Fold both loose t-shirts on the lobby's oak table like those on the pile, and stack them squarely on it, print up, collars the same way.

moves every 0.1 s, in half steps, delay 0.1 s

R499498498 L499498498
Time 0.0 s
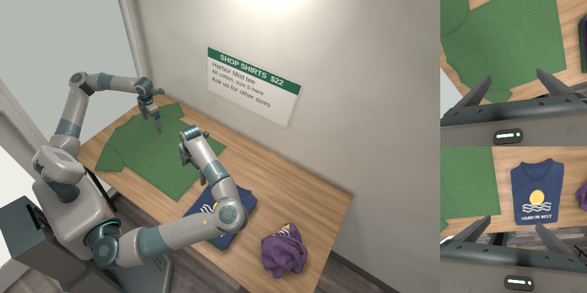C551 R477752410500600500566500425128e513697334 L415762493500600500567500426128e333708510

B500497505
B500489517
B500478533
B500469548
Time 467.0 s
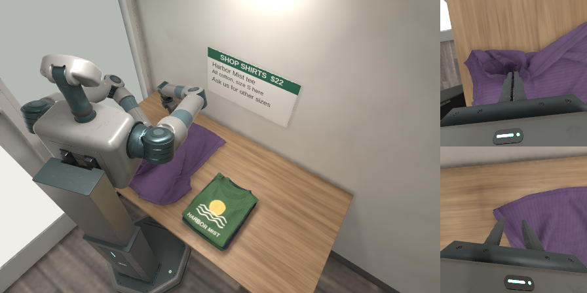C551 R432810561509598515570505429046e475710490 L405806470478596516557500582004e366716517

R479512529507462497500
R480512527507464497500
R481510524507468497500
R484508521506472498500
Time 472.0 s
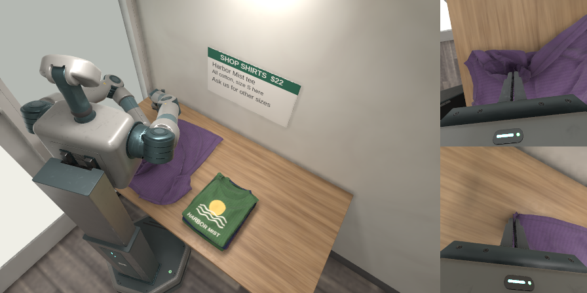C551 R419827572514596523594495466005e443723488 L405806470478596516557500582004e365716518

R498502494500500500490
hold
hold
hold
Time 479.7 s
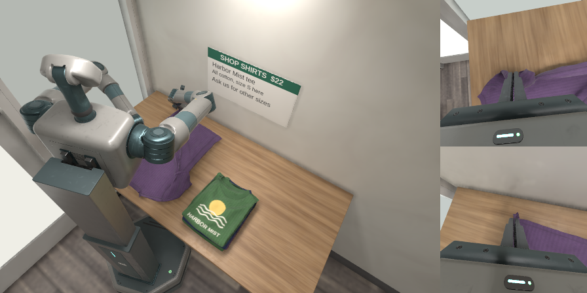C551 R442811581499586551587526457004e488711486 L378794488464590525557500582004e347703526

R524504478500500506500 L550512462497500497500
R526506477502500506500 L548516463496500495500
R522506479502498506500 L546518463
R523508481502498506500 L545522466498502494500
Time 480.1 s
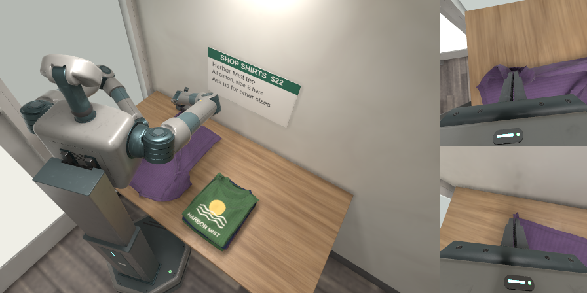C551 R446811578497586551586529457004e494712483 L385795483465591524557500582004e355707523

R520510484503498507500 L541526467498502494500
R520512484503498507500 L538530471498500494500e532524484
R518514485 L535534474498500494500
R516516485502496506500 L533536475
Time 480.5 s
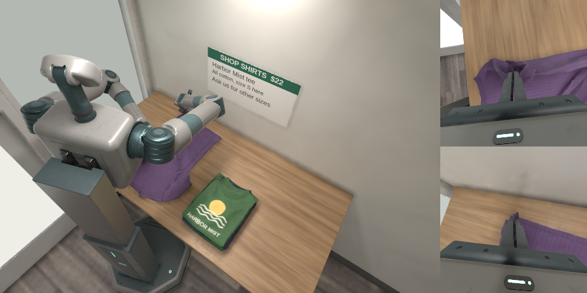C551 R450813575493585553585533459004e499713480 L393800477468592523557500582004e361711520

R516518485502496506500 L529538476497500497500
R512518487500496506500 L526540477
R512518487500498506500 L523542481
R511518489 L520542484
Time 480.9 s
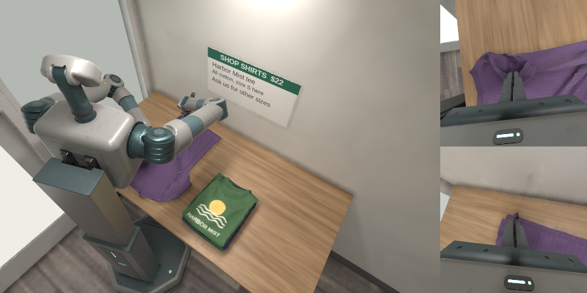C551 R453816573490584553585535460004e502715477 L398805474469593522557500582004e365716518

R511518489501498504500 L516542485
R507516491501498504500 L512536487
R505512492 L509528490
hold
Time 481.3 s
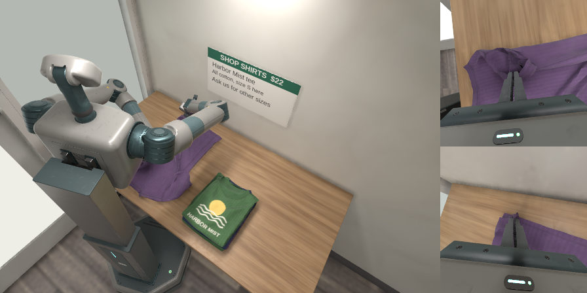C551 R455819572487584553584538461004e503717476 L401813471469593521557500582004e368721514

R499500496501500502500
hold
hold
hold
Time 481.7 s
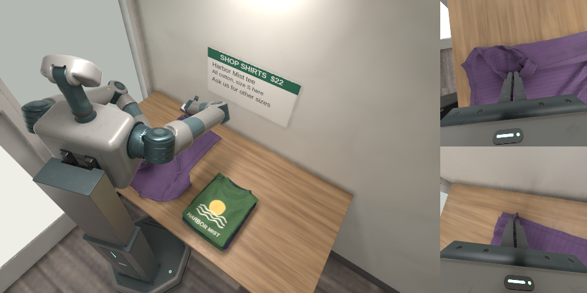C551 R456820571486583553584539462004e504718475 L402815471469593521557500582004e369722514

hold
hold
R497498497 L496500500
R495498498
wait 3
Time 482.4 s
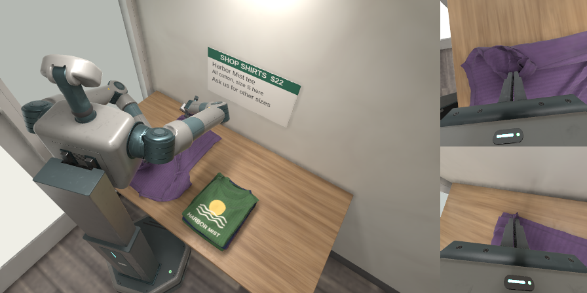C551 R455820571485583553584539462004e504718475 L402815471469593521557500582004e369722514

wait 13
R500500496 L499502496
R503502492 L500508496
R508506488501500502500 L504516494
R513508482501498504500 L508522493
R516510479500498504500 L511526489
